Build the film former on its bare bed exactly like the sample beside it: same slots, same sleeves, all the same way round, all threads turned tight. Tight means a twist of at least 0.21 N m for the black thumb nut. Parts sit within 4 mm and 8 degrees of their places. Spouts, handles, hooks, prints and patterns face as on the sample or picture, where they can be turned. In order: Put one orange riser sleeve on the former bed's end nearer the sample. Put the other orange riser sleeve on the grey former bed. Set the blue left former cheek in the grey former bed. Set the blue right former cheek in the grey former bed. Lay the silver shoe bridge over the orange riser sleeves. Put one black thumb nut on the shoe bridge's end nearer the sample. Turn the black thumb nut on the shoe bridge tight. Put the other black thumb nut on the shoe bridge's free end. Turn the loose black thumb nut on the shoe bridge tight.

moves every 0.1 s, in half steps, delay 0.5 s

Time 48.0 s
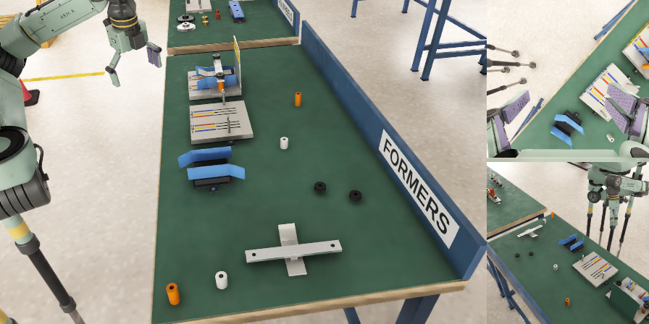C539 R421614488494599516565492575120e344592468

hold
B502503500
B508509500
B516519500
B524528500
B529534500
B532537500
B532538500
B530535500
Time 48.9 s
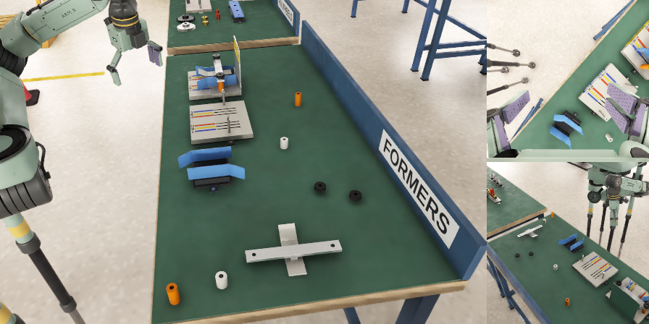C539 R423614492494598516565491575120e346592472

B525529500
B518521500
B510512500
hold
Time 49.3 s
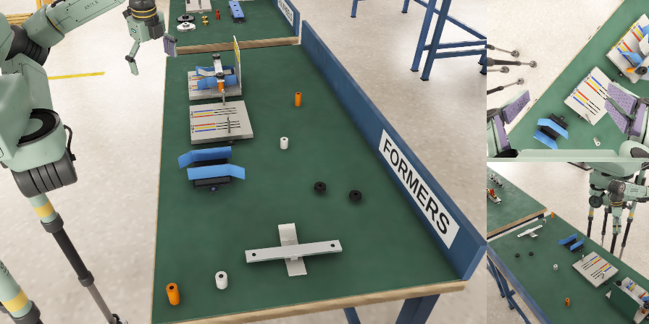C539 R432614509494599516565492575120e355592489

hold
hold
hold
hold
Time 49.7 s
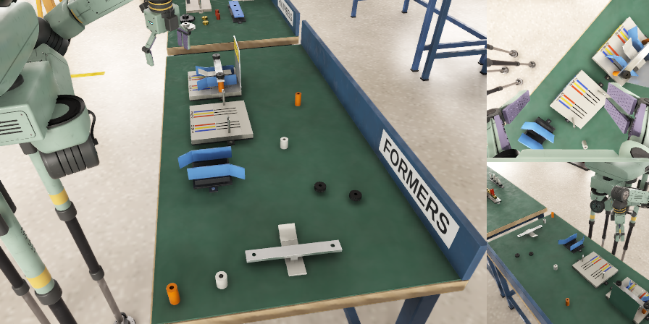C539 R439614521494599516565492575120e361592500

hold
hold
R500502493500504500460
R500504478498512501460e496500498
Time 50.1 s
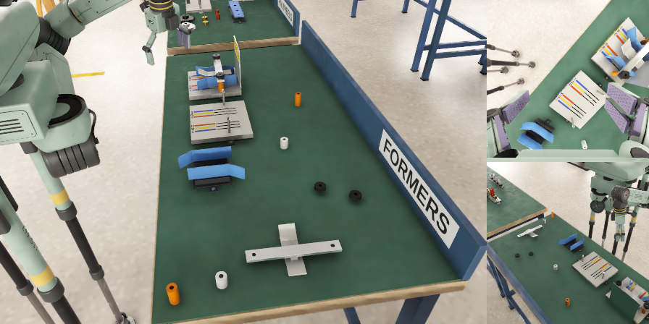C539 R438614520494599516565492575120e361592499

R505510447494528502460e490498495
R507516417492544503460e485494491
R509522395491558501460e485494491
R510524382491566501460e491502496
R511524379489568502460e498502501
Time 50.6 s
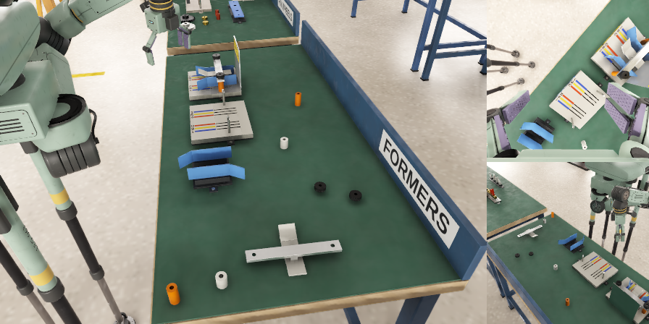C539 R438614519494599516567492574119e360592499

R511526375489568502460e511510510
R511526375490568499500e523518518
R510526378491568496500e536526527
R510524378491570496500e549522528
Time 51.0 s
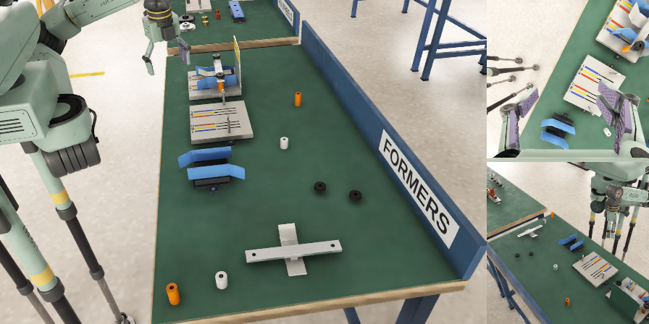C539 R440618502498599513587496549089e357591498

R510524378492568495500e565518528
R511526375494568494500e575512526
R511526375494568494500e589504521
R511524375494570494500e601498517
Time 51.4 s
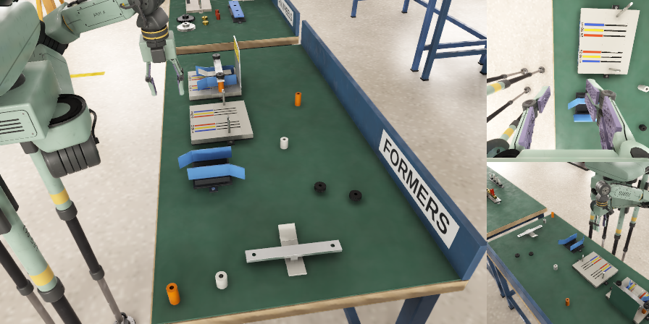C539 R442623477502600508600497503052e362594501

R510524378496568493500e617498513
R511526375496570490500e637498503
R512526374498570489500e643488490
R512524377498568489500e638476471
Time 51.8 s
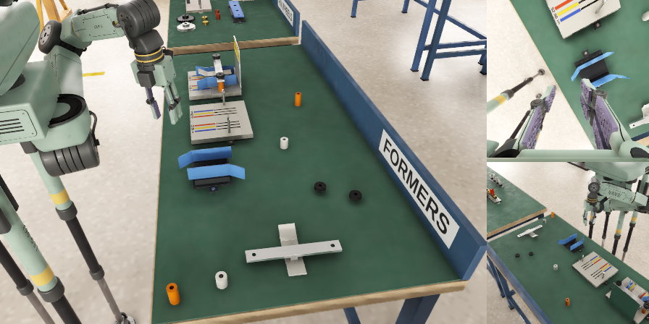C539 R444628452508600502590494456045e376596506

R509524373500568488500e637466455
R511524375500568486500e634462439
R511524375500568486500e628462426
R511524375500568486500e628470414
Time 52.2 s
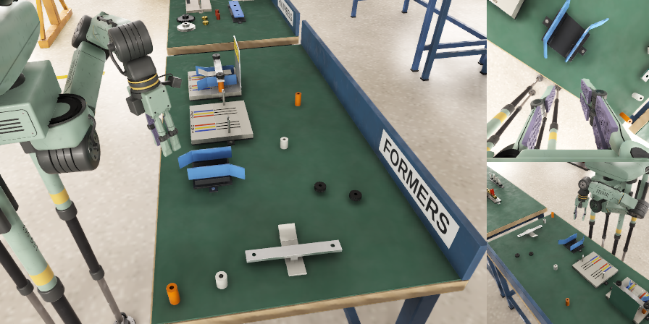C539 R447633427512599496559490420045e402593507

R512524377502568485500e652508399
R511524379504566483500e670552383
R511524379504564483500e669582364
R511528384504558483500e635576365
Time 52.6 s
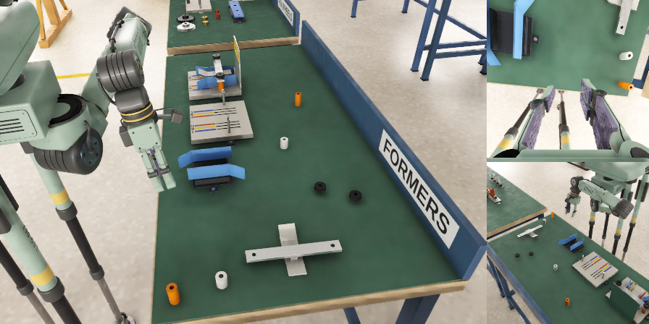C539 R449638402517598491515488402045e429585495

R511532398504550483500e586546389
R509532425503538486500e545520422
R509526451502524492500e522506456
R506520472500512496500
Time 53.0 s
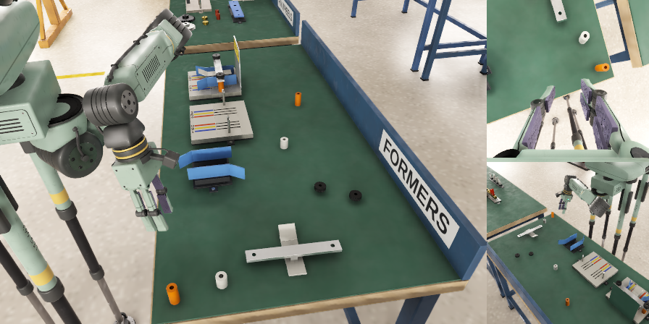C539 R451643381521597486474491404045e452587479

R504512488
hold
R502500499
hold
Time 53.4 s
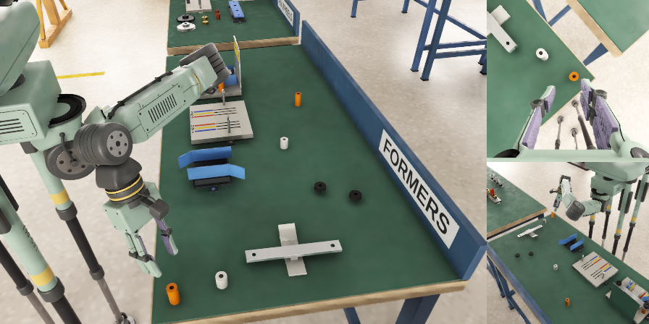C539 R453650360524595481440500420045e473597454

hold
R500504500500500500488
R502508499
R502520496500502500500
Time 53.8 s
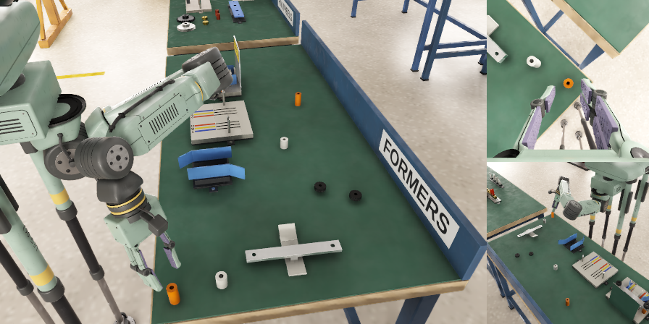C539 R454652358525595480437500422045e474598453

R503532493
R507542493
R509544492
R509540492
R507532493
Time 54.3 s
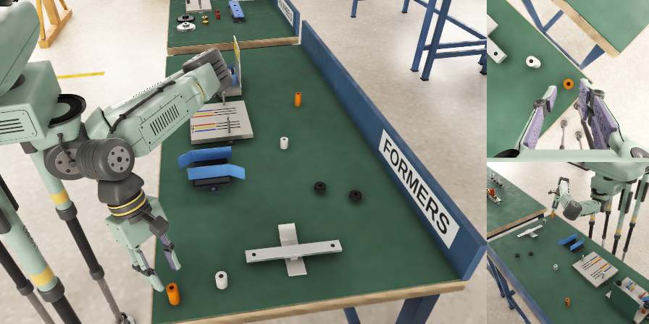C539 R455654357525595480437500422033e474599453

R507520496
R503510498
hold
hold
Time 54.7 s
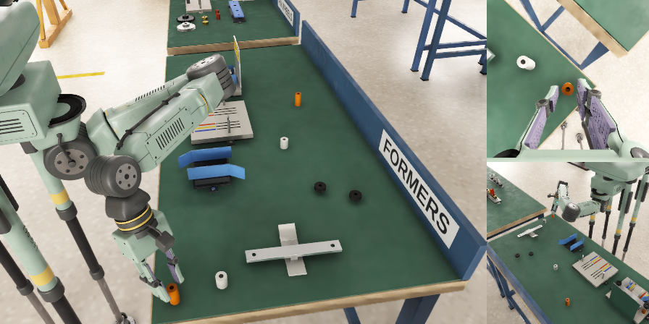C539 R456662356525595480437500423033e476603451

hold
R500500500500500500479
hold
hold
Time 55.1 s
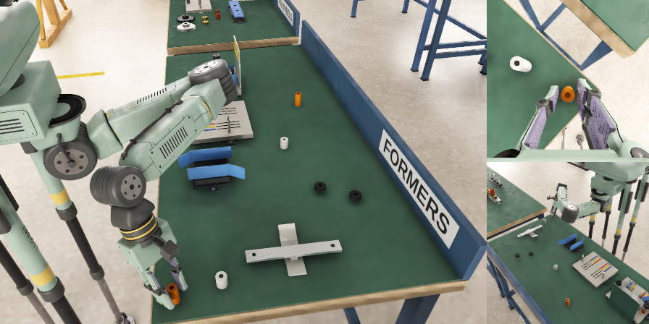C539 R457665355525595480437500423033e477604451

hold
hold
hold
R500496500
R500490500
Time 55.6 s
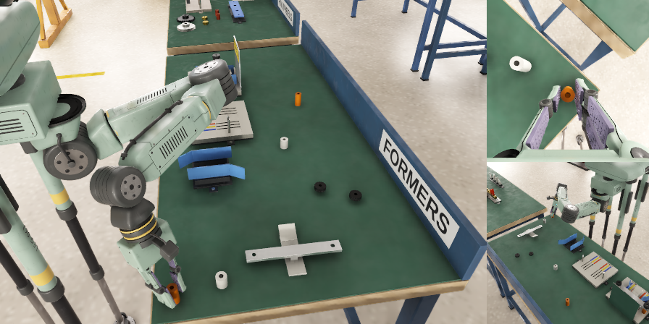C539 R457665355525595480437500423020e477604451

R501474502e494484506
R500452504e490476511
R505438518500496500500e483474525
R509438540500490500500
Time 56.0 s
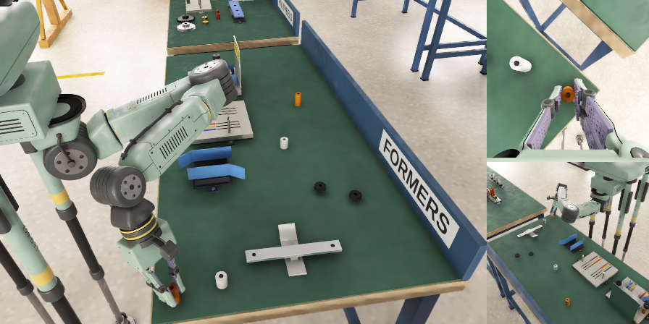C539 R457665355525595480437500423020e477604451

R517450568500484500500
R522466595500480500500
R528482615500474500500e440520619
R530490626500472500500e424528626
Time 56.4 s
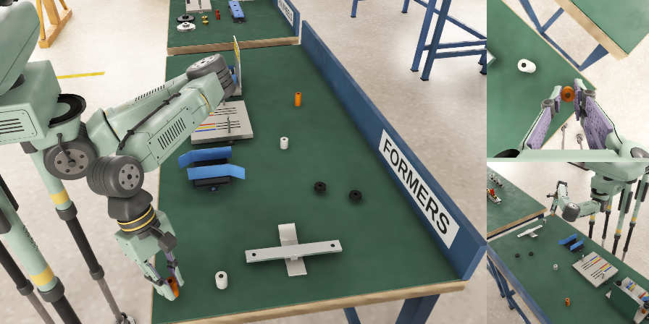C539 R457656356525595480437500422020e475600453

R531492632503470501500e414534621
R531492632503470501500e405544612
R531492632503470501500e397546603
R530492630502470499500e393548589
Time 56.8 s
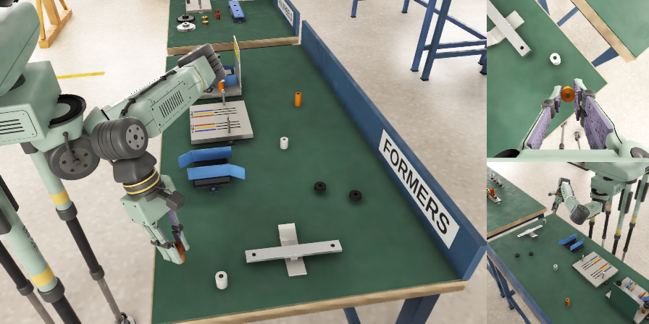C539 R461649374528594482448499415020e466602472

R531490634502468499500e372524581
R530490630502470499500e365506567
R530490633503470501500e372514555
R528492629501470502500e384514538
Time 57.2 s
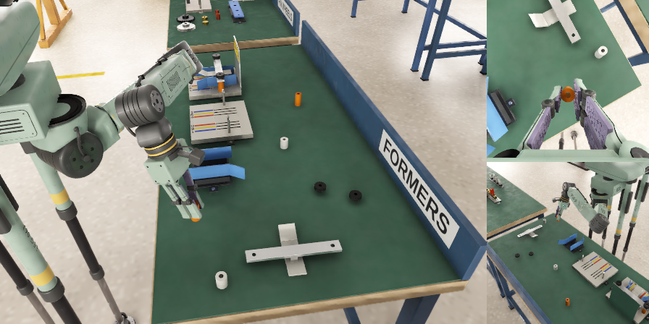C539 R467647400530595488467499406020e446611495

R528492634500470500500e380500527
R523490633502470499500e393500518
R514490631502470499500e414514510
R511490633502468499500e421514505
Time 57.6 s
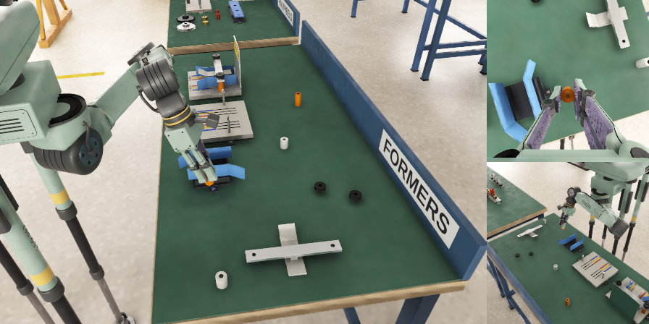C539 R473645427532595495487499401019e420616509

R506490633502468499500e413486498
R501490632503468501500e419476495
R498490631502468499500e436490493
R499490636502468499500e452504495
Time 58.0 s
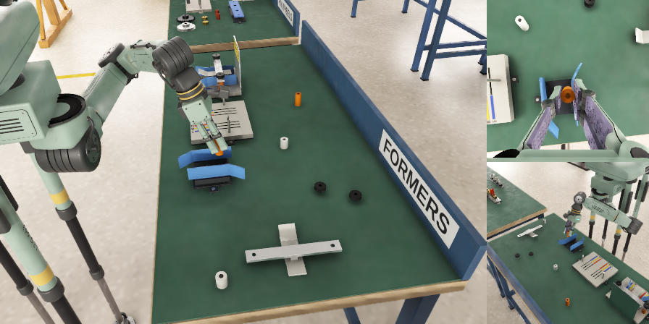C539 R477643454532595502508499400019e398618513

R499490636502468499500e468500494
R498488634501468502500e476496496
R498488634503468501500e483492496
R499490633502468499500e493490497
